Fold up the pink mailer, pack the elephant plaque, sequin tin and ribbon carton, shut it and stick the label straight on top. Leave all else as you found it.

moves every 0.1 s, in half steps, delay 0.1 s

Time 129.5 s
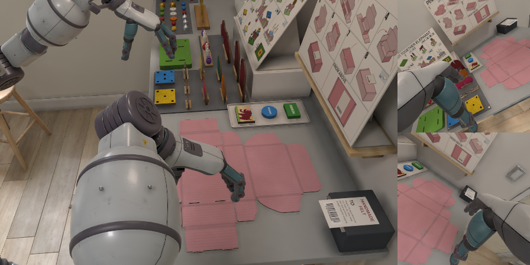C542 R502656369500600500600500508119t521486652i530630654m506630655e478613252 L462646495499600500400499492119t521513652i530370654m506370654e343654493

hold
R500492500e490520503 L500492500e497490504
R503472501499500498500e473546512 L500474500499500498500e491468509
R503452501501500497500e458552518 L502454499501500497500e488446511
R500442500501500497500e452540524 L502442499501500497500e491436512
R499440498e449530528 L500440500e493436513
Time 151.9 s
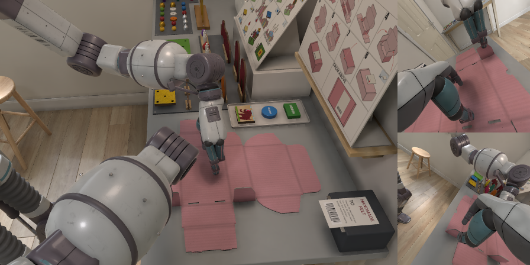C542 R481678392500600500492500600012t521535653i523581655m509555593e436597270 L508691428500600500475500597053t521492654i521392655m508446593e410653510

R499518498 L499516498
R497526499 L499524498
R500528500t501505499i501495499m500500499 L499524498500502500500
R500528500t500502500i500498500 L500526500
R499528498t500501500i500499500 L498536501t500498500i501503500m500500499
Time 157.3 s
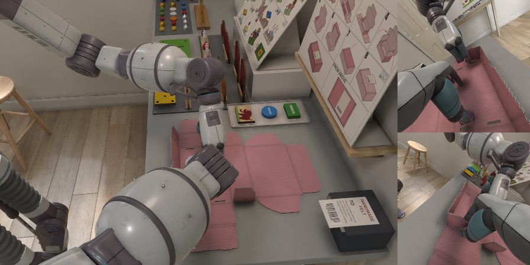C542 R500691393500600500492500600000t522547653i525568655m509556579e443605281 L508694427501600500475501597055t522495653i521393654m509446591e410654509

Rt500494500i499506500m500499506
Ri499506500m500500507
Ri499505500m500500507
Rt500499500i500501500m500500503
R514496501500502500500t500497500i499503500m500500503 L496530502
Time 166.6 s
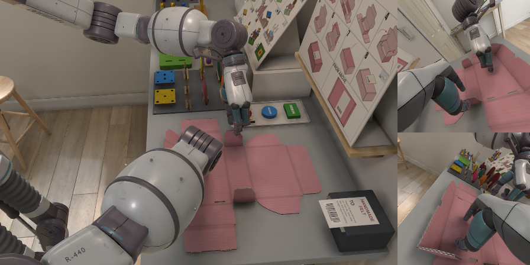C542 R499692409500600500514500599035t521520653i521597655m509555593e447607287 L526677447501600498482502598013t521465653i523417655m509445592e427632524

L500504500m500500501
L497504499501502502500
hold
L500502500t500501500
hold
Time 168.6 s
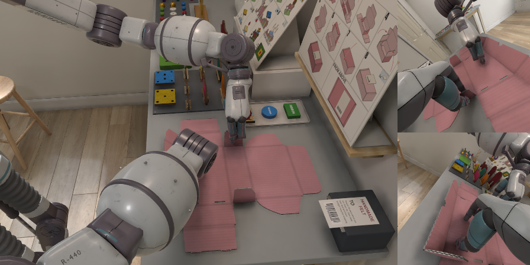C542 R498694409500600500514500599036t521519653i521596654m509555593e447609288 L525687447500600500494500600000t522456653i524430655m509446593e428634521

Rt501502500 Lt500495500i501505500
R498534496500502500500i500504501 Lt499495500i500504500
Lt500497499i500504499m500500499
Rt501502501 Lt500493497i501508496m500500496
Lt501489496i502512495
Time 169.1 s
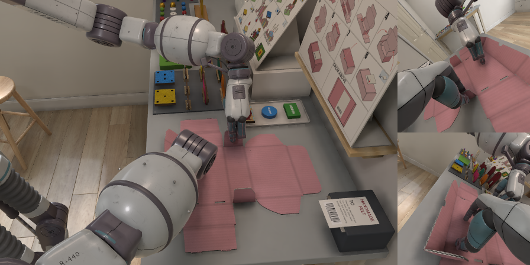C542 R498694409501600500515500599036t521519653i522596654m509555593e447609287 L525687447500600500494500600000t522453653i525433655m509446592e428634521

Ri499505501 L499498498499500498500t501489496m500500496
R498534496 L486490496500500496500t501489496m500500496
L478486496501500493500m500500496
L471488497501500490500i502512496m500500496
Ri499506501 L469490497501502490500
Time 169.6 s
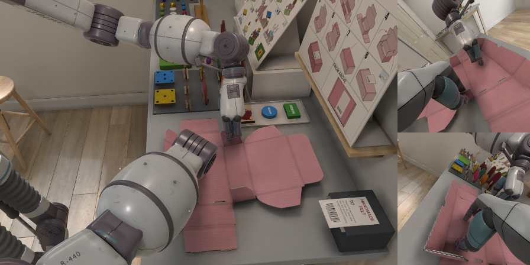C542 R498694409500600500515500599035t521519653i522596655m509555593e447609287 L522685446504600500493500600000t521452653i525433655m509446586e425635523

Rt501502500 L467494497500502491500m500500496
L467498497500500491500
Rt502503500i498507500 L467504497500500491500t504489497m500500496
L467510497500500491500
Ri497507500 L467514497501500493500m500499498
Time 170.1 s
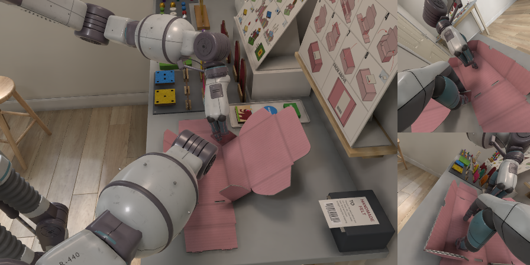C542 R497694409500600501514499599035t521519653i522596655m509555593e446609287 L514685446515599501494500600000t519452653i525434655m509445580e416637530

L470520498501502493500
L473524496500502491500
R501534497498502501500i497507500 L476528497501500493500
Rt503502501 L483530498502500495500
L489532497505500497500
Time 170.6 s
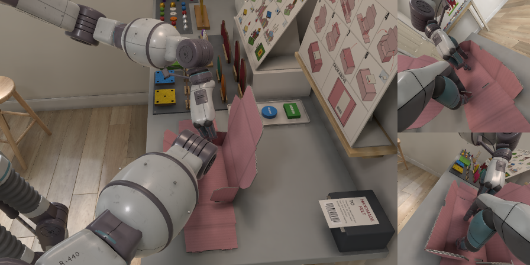C542 R497694409500600500514500599035t520520653i521596655m509555593e447609287 L506690445523597502494500600000t521452653i525434655m509445579e405640534

L495532496507500501500
Rt503501500 L502532495509500504500
L504532495510500506500
L504536495508500507500
Rt504501500i498506499 L504538500505500509500
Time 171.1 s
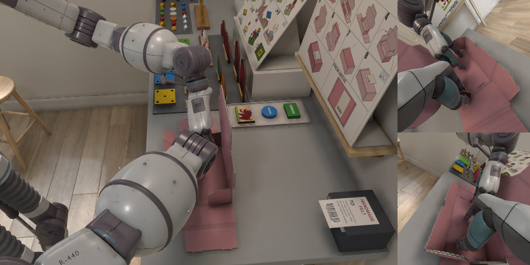C542 R497694409501600500514500599035t520520653i521597655m509555593e447609288 L506693444523597508493493600000t522454653i525436654m509445579e406640533

Rt504500500 L505542502502500512500
L506546503501500515500
L505550504502500512500
Rt505500501 L503548505502500508500
Rt505499501i499504501
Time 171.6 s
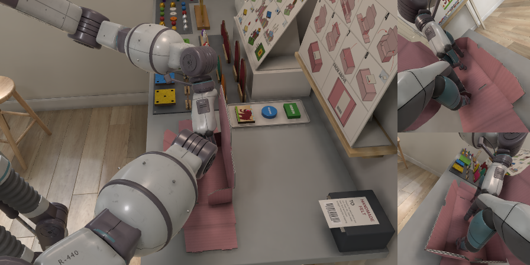C542 R497694409501600500514500599035t520520653i521598654m509555593e447609288 L506693443515598508493493600000t523457654i526439653m509445579e411640530

hold
Ri499503501
R503520496t506499501
R504492498
R506458499501508502500i499502501e500476484
R517422498500524500500t500499500i500499500
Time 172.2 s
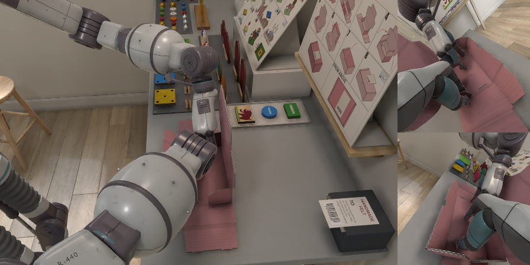C542 R496692409500600500515500599038t525519654i521601655m509555593e447608286 L506693443515599508493493599000t523457654i526440653m509445579e411640530

R519414490500538500500t496498500
R513432477499548503500i501498499
R512454459498552505500t497495500i501503500
R507476442499554510500t499495499i501504500 L499548507
R503492430498554513500t499497499i500502500
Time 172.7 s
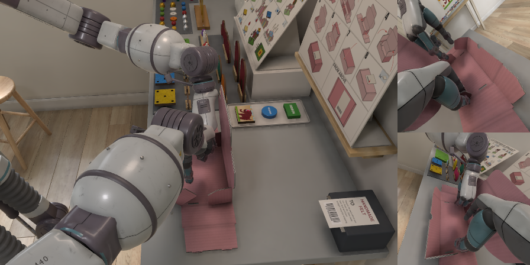C542 R499674404499600499548501588040t522517654i521599655m509555593e443602279 L506693443515599508493493600000t523457654i526439653m509445579e411640530

R502498424497554511500t500496500i500504500
R500502420498554513500i500503500e458488459
R499506419497552515500t500495500i500506500
R497512415498550517500t500493500i500507500
R494520413497548520500
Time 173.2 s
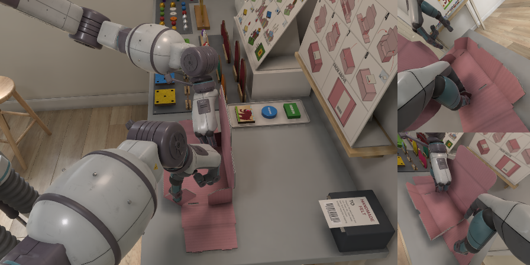C542 R498672381486599502586511550051t521509653i522607655m509555593e428599265 L506693443515599508493493599000t523457654i526439653m509445579e411640530

R490526410498548522500
R490530410499546523500
R492540418500538521500e465482473
R496552438499526514500e478492485
R501562463499516510500
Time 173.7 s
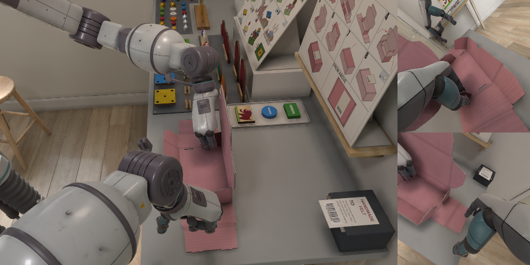C542 R494678359472595510595527515058t522504653i522611655m509555593e419596258 L506693443515599508493493599000t523457654i526439653m509445579e411640530

R501564486
R504552500
R506536511
R503520519
R503508526
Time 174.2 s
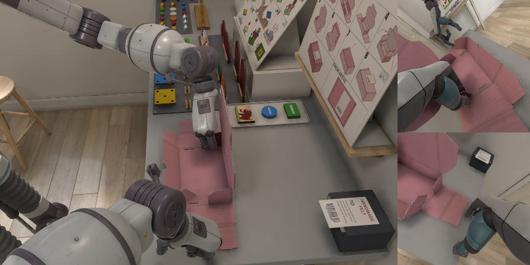C542 R493691355468594512595531508058t522504653i521611655m509555593e418600259 L506693443515599509493492599000t523457654i526440653m509445579e411640530

R502508524
hold
Ri502502500
Ri503502500 L499548507502502504500
hold
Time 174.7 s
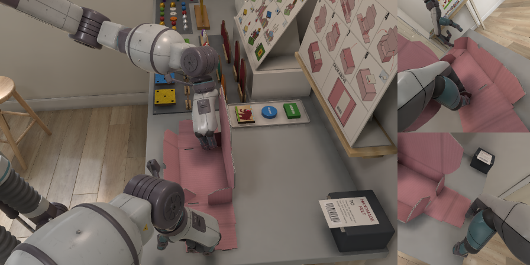C542 R493691358469595511595530506057t521504653i519610654m509555593e419601260 L506693443515598509493492599000t523457654i526440653m509445579e411640530

hold
R502498508515502503500i504502501
R502490504530506504500
R502486504537506505500i505502501
R503486505539506504500
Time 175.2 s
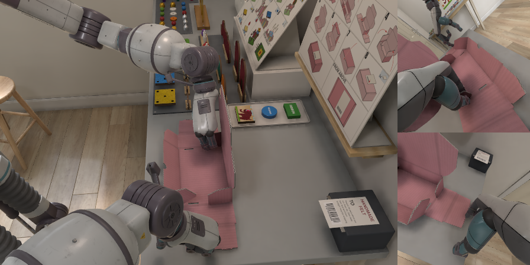C542 R492690357469593521595531505058t522504653i519612655m509555593e416600257 L506693443515599509494492599000t523457654i526440653m509445579e411640530

R502488508539508504500i506500500
R503490510538508502500e473482480
R503490514538506502500i507499501
R501490515536506503500
R500486521530504502500
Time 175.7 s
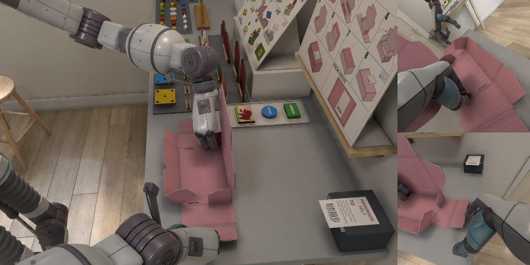C542 R492685358471581552595531506059t522504653i521612654m509555593e407595251 L507693443515599509494492599000t523457654i526440653m509445579e411640530

R499490528521502500500
R497504533512500493500
R496518534507498487500i501501500
R496526534503496485500i501501500
R497522529501498481500
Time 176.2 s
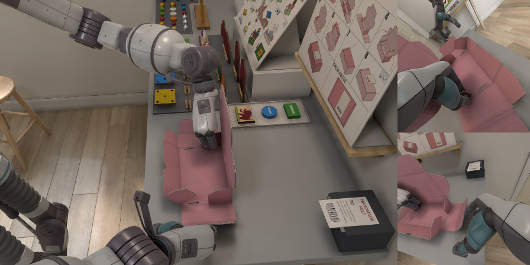C542 R491684365478573565597523507058t522504653i525612655m509555593e404597251 L507693443515599509494492599000t523457654i526440653m509445579e411640530

R495512528500502475500i500500499
R491500530500502470500i499500500
R489494531497504470500i499500500e453546505 L498548508
R490496528494508472500i498498500e450552509
R488498529492512473500e447562515
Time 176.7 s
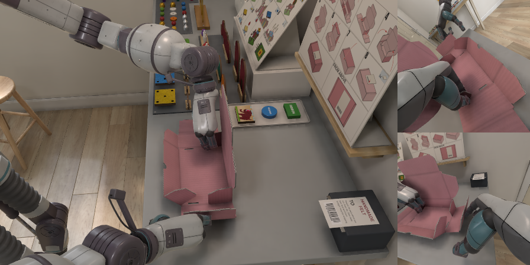C542 R489684371499577564600498504059t522504653i523614654m509555593e394608252 L507693443515599509494492599000t523457654i526440653m509445579e411640530

R485502531492516473500e438576524
R485500531489518472500i500497501e430586535
R485500531489520472500e426592544
R485502531488522473500e429594554
R488504532485524476500i501497500
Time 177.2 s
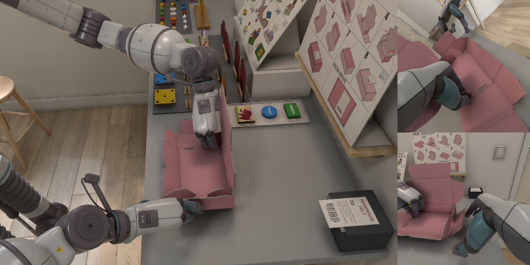C542 R486683378528579554596473490059t522504653i521612655m509555593e376630262 L507693443515599509494492599000t523457654i526440653m509445579e411640530

R491500534485528481500i501497500
R492500536484530483500
R493502538483530486500
R497502536483530489500e472580592
R508498536482530492500
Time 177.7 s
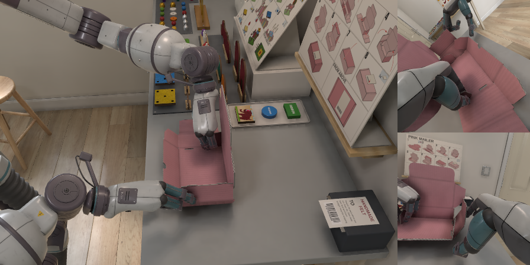C542 R483683385550579536586457474058t522504653i521611654m509555593e366649279 L507693443515599509494492599000t523457654i526440653m509445579e411640530

R521494539483528498500
R531492540484526504500
R537492539484520509500i501500500
R539492538487512514500e554532575
R540492535489502517500
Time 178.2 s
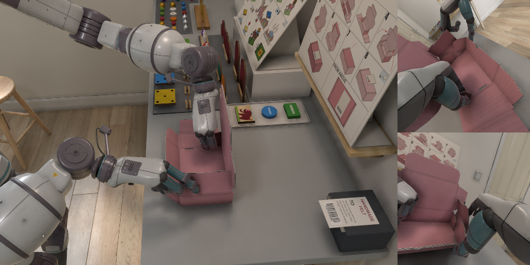C542 R488681393557582511578451461058t521503653i521610655m509555593e369666305 L507693443515599509494492599000t523457654i526440653m509445579e411640530

R536494537487498518500t502502500i501500500
R528500544486500517500
R521502539488500511500t503503500i501501500m499500500
Ri501500501
Rt504504501
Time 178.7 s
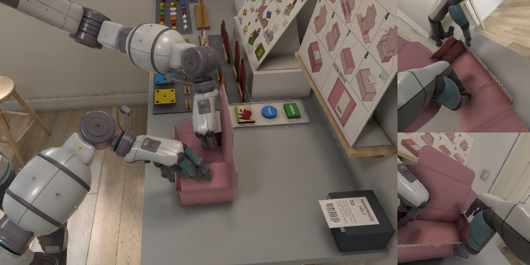C542 R494679402546589501583457465061t519502653i521612654m509555593e382670319 L507693443515598509494492599000t523458654i526440653m509445579e411640530

R508504502501500502500t504504501
R509504504i501500501
R511508517499498510500t502504500i500499500m501500499
R515512533494496523500t502503500m501500498
R519516535495492532500e551502540
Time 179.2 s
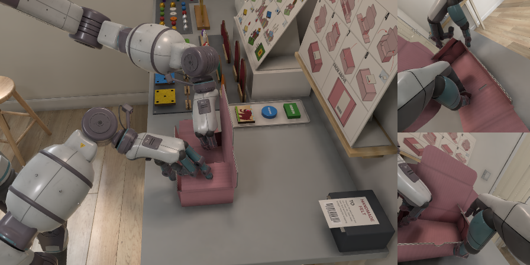C542 R494679403544590500584459466060t520504653i521614655m508554593e383670321 L507693443515598509494492599000t523458654i526440653m509445579e411640530

R519518531498490535500e553498531
R519520519501490536500e546496523
R519520510506488536500
R519520501506488536500
R519522492503486535500
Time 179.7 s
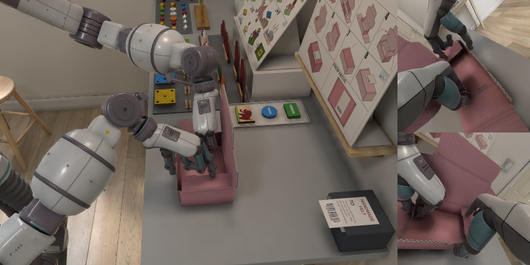C542 R496683409513599502596488475060t519503653i521613655m509554591e397669329 L507693443515598509494492599000t523458654i526440653m509445579e411640530

R518518483499486532500
R517516477492486527500
R514512479490490519500
hold
hold
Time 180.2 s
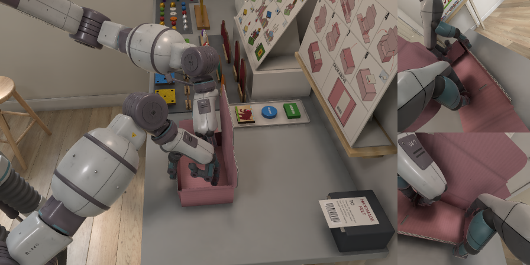C542 R497687405492600498599508485060t522502653i522612655m509554591e404667328 L507693443515599509494492599000t523457654i526440653m509445579e411640530

R507504496499500503500
R510504493497498504500
R511506492496496502500
R511502499498498496500
R511500508501498493500
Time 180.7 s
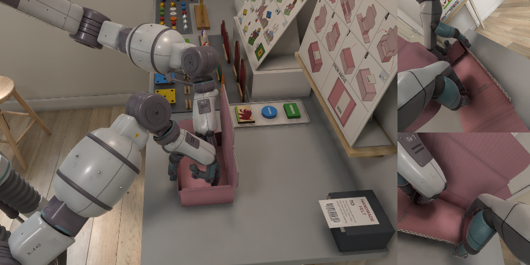C542 R498687404491600496599508488060t523502653i522611655m509554591e404666327 L507693443515599509494492599000t523457654i526440653m509445579e411640530

R513500507
R514504501499500503500m500500499
R514510492492502511500e526492506
R513516486487504518500i500502500e536488512
R513514482485502515500
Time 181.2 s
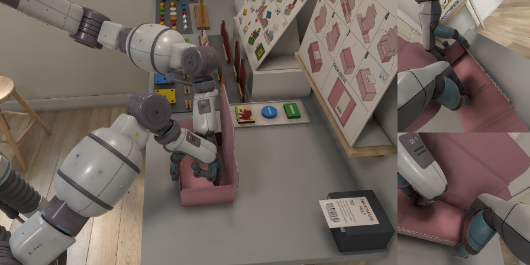C542 R499687405491600495599508488060t522502653i522611655m509555591e406666328 L507693443515598509494492599000t523457654i526440653m509445579e411640530

R511508478486500508500
R509504475491500500500
R508502473496502497500
R508502473497504495500
R509502475495504496500
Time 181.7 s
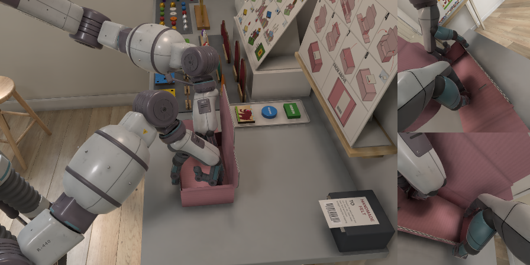C542 R499687401488598487599510488059t523502653i526610656m509555590e409664326 L507693443515599508494492600000t523457654i526440653m509445579e411640530

R509504479
hold
R508508485498506501500
hold
hold
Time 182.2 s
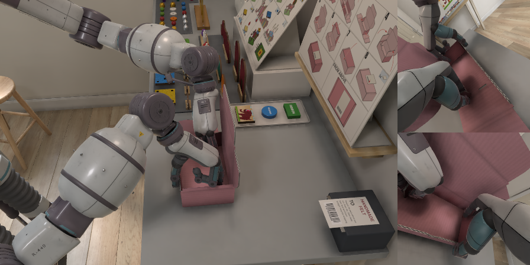C542 R499687400491599487599508489059t523503653i527609656m509555590e408664325 L507693443515599508494493600000t523457654i526439653m509445579e411640530

R513512486498504508500
R516518487499504514500
R514522488498504513500
R510526490497506511500
R509530488
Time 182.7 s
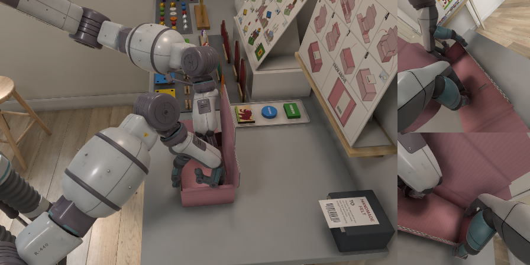C542 R500687399486598487599512490060t522501653i525609656m509554590e410663326 L507693443515599508494493600000t523457654i526439653m509445579e411640530

R509534488
R509538488500504509500
R509542486
hold
R507538487
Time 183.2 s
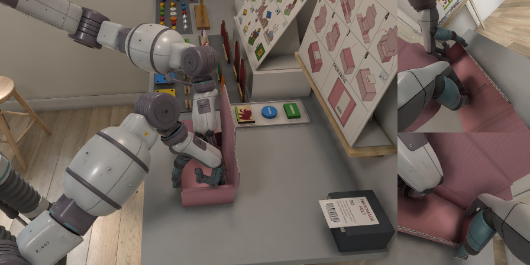C542 R500688400487598485599511489061t521500652i523610655m509553589e410664326 L507693443515598508493493600000t523457654i526439653m509445579e411640530

hold
hold
R506530490503504510500 L496548509498500505500
R507522492504504507500 L497546511495498503500
R508516493503504505500 L495546512492498502500
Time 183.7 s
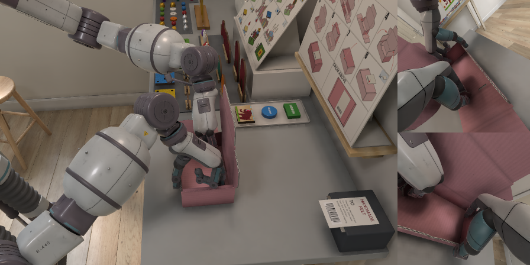C542 R500688400488598484599510489061t521501652i523611655m509553589e410664327 L506693443515599506493495600000t522457654i526439653m509445579e411640530

R507508496504504503500 L495544512490498503500
R508502498503504501500 L494544510488498504500
R508500498 L493542508488498502500
R508500498501502502500 L494542510482500501500t502487496
R508500498 L494540510478500501500
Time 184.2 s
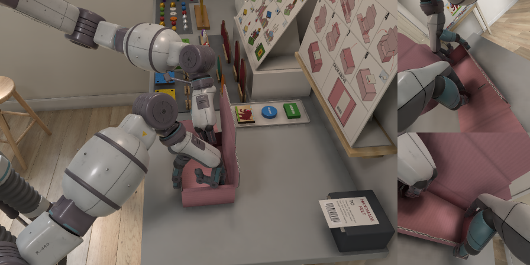C542 R500687400489598485599509488061t520502653i523612655m509554590e409664326 L506693445516599497490504599000t521454653i525436654m509444578e406641532

L496540509475500500500
L496540509475500500500
R508508493500502504500 L495540507480500502500
R508512489500502509500 L496540505486502503500
R508516489501502511500
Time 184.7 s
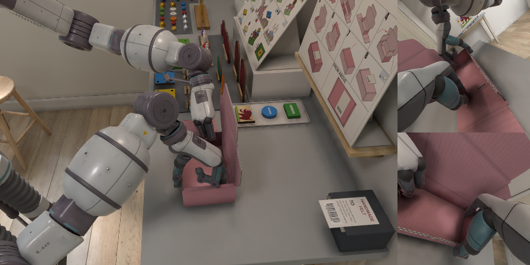C542 R501687399489598486599510489061t521502653i523612655m509554590e410664326 L506693446517597481490521597000t520453653i525435655m509443579e400643534

R507520492501502511500 L496540502495500503500
R507526492
R505532493
R504536491500504509500
R504538491e498502496
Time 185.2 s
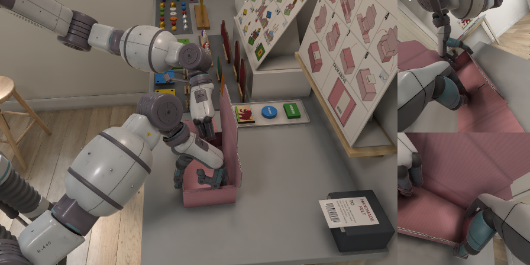C542 R501688399486598486599512489060t521502653i522612655m509553589e411664327 L506693446518596479490523597000t520452653i525435655m509443579e399644533

R504538491
hold
R504536491503502510500
hold
hold
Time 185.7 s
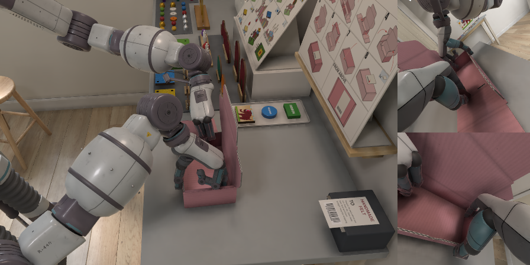C542 R501688399487598485599511489061t520501652i522612655m509553589e411663326 L505693446518596479490523597000t520452652i525435655m509442579e399644533

R500524496502502508500t501506501i499499500 L501532497507500505500t503486495i502514494
R496514497502500504500t501511501i499495500m499501500 L501524493516498505500t505475490i505525488m500502502
R497504499502500499500t502515501i500489500m500500497 L500516491521498505500t506465484i507535481m500502502
R497496504501500497500t502517500i501488500m500500497 L500510491519498506500t504473489i505527487m500501502
R500494504502500499500t501510501i500496501 L501508493512498505500t501491497i501509497m500499501
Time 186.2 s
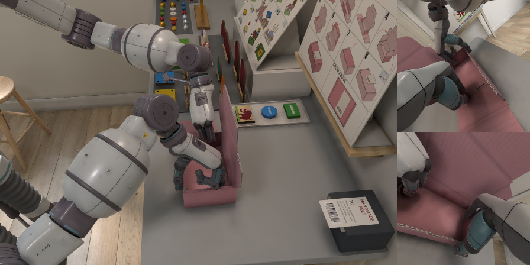C542 R500688399490598484599509490050t520509653i522604655m509554588e410664325 L506693445516598491489511599000t520452652i525435654m509444577e402642534

Rt501494500i500508500m500500503 Lt500501500i500499500
R497504499501500502500t500484500i499515499m500500505 Li500499500
Rt500486500m500500505 Lt500501500i500499500
R497508499 Li500499500
Ri500502500 Lt500503500i499496500m500500501
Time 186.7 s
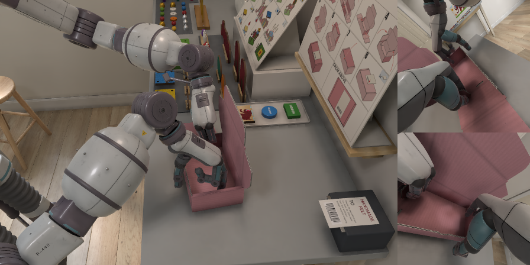C542 R501686400491598485599508490062t521502654i521615655m509554592e410664325 L506693445515599495488507599000t520454653i525433655m509443578e404642533

Lt501507500i499490500m500502504
Lt501509500i498489500m500504507
Lt501506500m500501508
Lt501502500m500500514
Lm500499513
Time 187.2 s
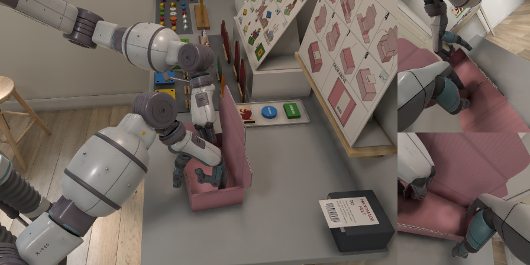C542 R501687400490598485599508490064t521500654i521616655m509554593e410664325 L506692444516599494488508599008t521463653i523422655m509446583e404641534

R498506501t500499500 L498516501504500503500m499498512
R493500499506498499500t500501500i500498500 L499520498514502504500i500501500m499498511
R488490499513496495500t500508501i500491501m500500497 L499518494522502506500m499498511
R485478494514490492500t500501500i500499500m499500500 L498518492522500506500
R490468490514484492500t500502500i500496500 L497518495519500506500i501506499
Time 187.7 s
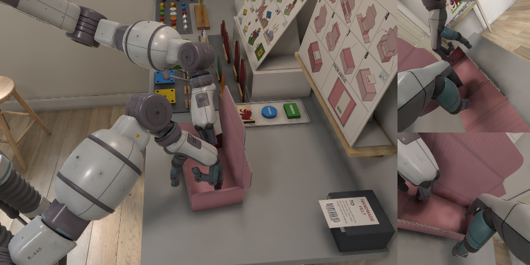C542 R499685400493599491600506493058t522504654i521611655m509554591e407664323 L506691444515599503488499599010t521462653i523417656m508447593e407640533

R498456483512478493500t500513500i501486500m500500498 L494518497512498505500i501508499
R502446474511474494500t500499499i500500499m500500501e499476435 L488516499504494507500i501509498
R503442455507476496500t500498499i500502499e501468427 L475510500496486509500
R503448437505482497500i500509499m500500502e496466425 L462506498491476512500i501507498
R504456432503488501500i500504500e493466433 L464502492490464510500m500498505
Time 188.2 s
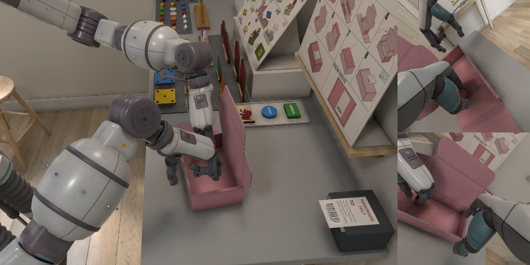C542 R498671392500600499599500513056t521505653i522609654m508554593e404660308 L502691444510599506480496598007t521462653i524424654m508445598e407640533

R505464434501492502500e494468442 L476496486490454507500i500499500m500500502
R510470442e495470453 L490496478495448503500i499496501m501503496
R512484450501496502500e498476462 L496506472498446501500i499497501m500501492
R524484460 L504504470500444500500t500498500i500501500
R533490469 L504508470503444501500t501491498i501508498m500500495
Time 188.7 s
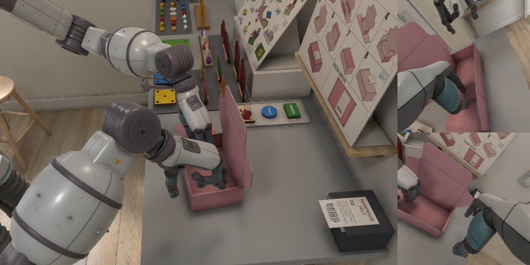C542 R501662377500600500598500520058t522505653i522612655m508554593e403651294 L498690439504600503440500580008t521462653i523423655m508446595e397646532

R547490482 L504504470505444502500t500498500i500502500m500500499
R554496491498498501500 L503506471505444502500t500498501i500501501
R556498502 L502510474506446503500i500500501
R550500509500500500500 L504510478506454503500t500497501
R534500516 L505514484505466504500t500493498i501507498m500500498
